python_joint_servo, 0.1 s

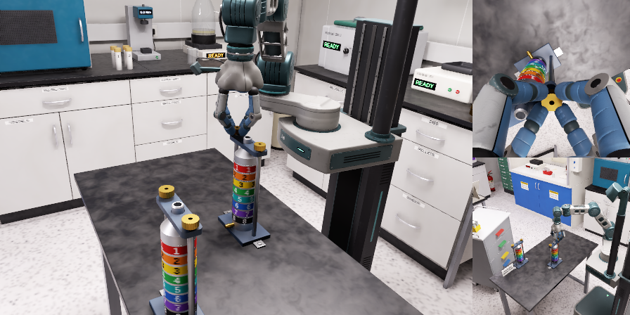R joints 55 -105 31 67 0 83 -150, 445 213 259, 0 0 -100, -94 -35 0, 19, tips 0 -18 155, 19 0 156, 0 19 156, -19 0 156. Torso joints 584. Base. Camera 801 998 573, -38 -83 -42, -92 40 4
arm.servo_j([0.958, -1.836, 0.537, 1.167, 0.001, 1.441, -2.624])
arm.gripper.move(0.019)
arm.move_thumb(0.000, -0.018, 0.155)
arm.move_index(0.019, 0.000, 0.156)
arm.move_middle(0.000, 0.019, 0.156)
arm.move_ring(-0.019, 0.000, 0.156)
torso.move(0.584)
base.move(0.000, 0.000, 0.000)

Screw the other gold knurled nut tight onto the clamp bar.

arm.servo_j([0.960, -1.835, 0.537, 1.168, 0.001, 1.440, -2.613])
arm.gripper.move(0.004)
arm.move_thumb(0.000, -0.004, 0.148)
arm.move_index(-0.006, -0.002, 0.141)
arm.move_middle(-0.001, -0.006, 0.140)
arm.move_ring(0.008, -0.002, 0.140)
